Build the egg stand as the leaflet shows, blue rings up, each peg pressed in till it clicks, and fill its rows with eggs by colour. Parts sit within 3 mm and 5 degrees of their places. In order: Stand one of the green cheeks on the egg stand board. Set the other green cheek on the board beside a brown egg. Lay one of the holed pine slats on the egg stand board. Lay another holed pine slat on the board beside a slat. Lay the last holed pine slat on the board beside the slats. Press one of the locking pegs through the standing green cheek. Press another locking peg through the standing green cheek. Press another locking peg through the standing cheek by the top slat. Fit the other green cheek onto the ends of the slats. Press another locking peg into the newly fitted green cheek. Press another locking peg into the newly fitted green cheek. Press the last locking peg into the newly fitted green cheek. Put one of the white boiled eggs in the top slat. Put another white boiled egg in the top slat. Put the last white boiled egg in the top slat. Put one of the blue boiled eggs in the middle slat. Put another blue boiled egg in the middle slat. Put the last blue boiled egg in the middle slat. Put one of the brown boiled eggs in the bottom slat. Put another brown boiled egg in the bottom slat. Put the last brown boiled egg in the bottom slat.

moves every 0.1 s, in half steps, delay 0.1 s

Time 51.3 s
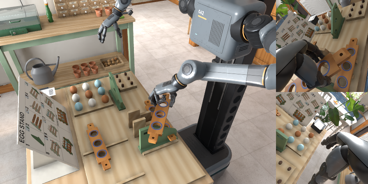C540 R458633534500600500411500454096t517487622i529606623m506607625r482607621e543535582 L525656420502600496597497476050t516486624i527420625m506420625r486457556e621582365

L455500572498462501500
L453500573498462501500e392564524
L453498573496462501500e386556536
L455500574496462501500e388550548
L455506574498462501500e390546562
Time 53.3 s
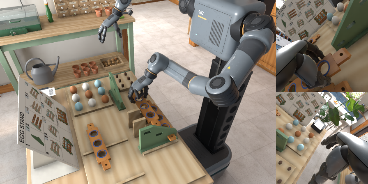C540 R458633534500600500411500454096t517487622i529606623m506607625r482607621e543535582 L499678451503600495591499541050t516486624i527420625m506420625r486457556e572616389

L498508488503500503500
L499504492
hold
hold
hold
L500500500500502500500
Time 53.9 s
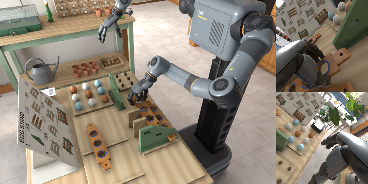C540 R458633534500600500411500454096t517487622i529606623m506607625r482607621e543535582 L498679449501600497591500541050t516486624i527420625m506420625r486457556e575617387

L501500497502502499500
L502500493
L504500488
L504500488
L505500490
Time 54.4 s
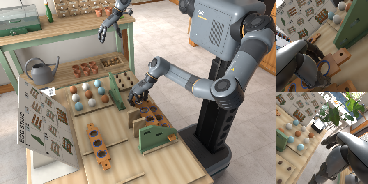C540 R458633534500600500411500454096t517487622i529606623m506607625r482607621e543535582 L499680447502600498592499540050t516486624i527420625m506420625r486457556e576617386

hold
L501500497
hold
hold
L505500490498500501500
L509500478
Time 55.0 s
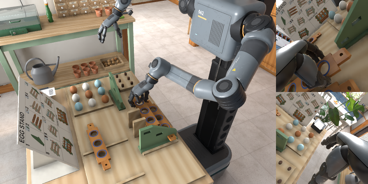C540 R458633534500600500411500454096t517487622i529606623m506607625r482607621e543535582 L499680446502600498592499540050t516486624i527420625m506420625r486457556e577616385

L512502473e515488482
L512500473499500498500
L511500475
L510502480
hold
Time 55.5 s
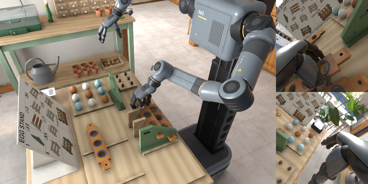C540 R458633534500600500411500454096t517487622i529606623m506607625r482607621e543535582 L502680440502600497592499540050t516486624i527420625m506420625r486457556e581614381

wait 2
Lt501484498i500508499m500509498
Lt501500500i500501500m500501500
Lt500501500i500499500m500499500
Lt500501500i500498500m500498500
Lt500501500i500498500m500498500
Lt500502500i500497500m500497500
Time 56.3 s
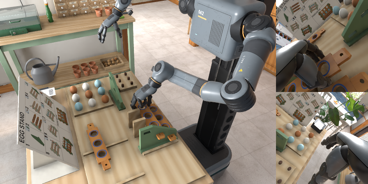C540 R458633534500600500411500454096t517487622i529606623m506607625r482607621e543535582 L503680438502600497592499540054t517489624i527418625m506418625r486457556e582614380

Lt500509500i501492500m500492500r500501504
Lt500507500i501494500m500494500r500501505
Lt500504500i500498500m500498500r500501505
Lr500501506
Lt500499500r500501505
